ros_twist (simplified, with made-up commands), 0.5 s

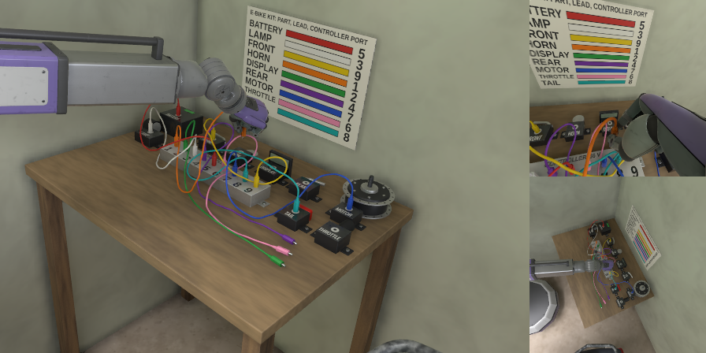R 847 -2 173, 18 48 -86, 93 -36 0, 0, tips 16 39 122, 16 60 122, 7 33 70, -8 29 64, -17 31 56. Base. Camera 103 -859 663, 61 63 -48, 75 -66 9

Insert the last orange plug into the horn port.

twist: {linear: {x: 0.153, y: 0.165, z: -0.117}, angular: {x: 0.00, y: 0.00, z: 0.00}}
gripper: {position: 0.000}
thumb: {thumb_x: -0.004, thumb_y: 0.000, thumb_z: 0.000}
index: {index_x: 0.000, index_y: 0.000, index_z: 0.000}
middle: {middle_x: 0.000, middle_y: 0.000, middle_z: 0.000}
ring: {ring_x: 0.000, ring_y: 0.000, ring_z: 0.000}
little: {little_x: 0.000, little_y: 0.000, little_z: 0.000}
cmd_vel: {linear: {x: 0.000, y: 0.000}, angular: {z: 0.000}}
